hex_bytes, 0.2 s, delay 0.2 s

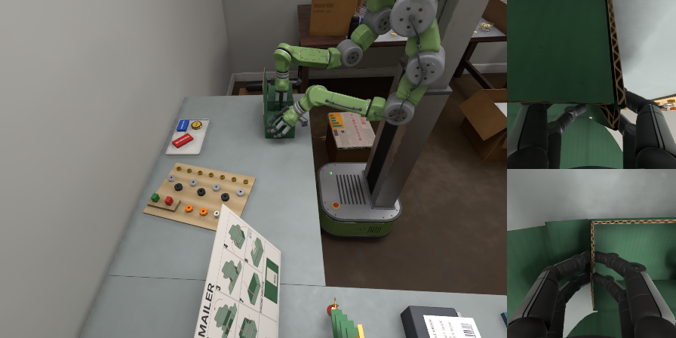R 72 804 1189, -7 100 1, -7 0 -100, 0, tips 19 -4 145, 18 9 144, -18 6 144, -18 -7 145. L 24 805 984, -72 69 5, -7 0 -100, 40, tips 18 25 146, 18 -31 147, -18 -14 147, -18 17 146. Base. Camera 852, -6 73 68, 100 8 0

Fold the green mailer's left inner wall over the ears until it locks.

800800800800800800FFF80080080080080080080080080080080080082C8088237FE7DD7F4FFF7FF80880E80080680D8008157E58007EB7E8800800800
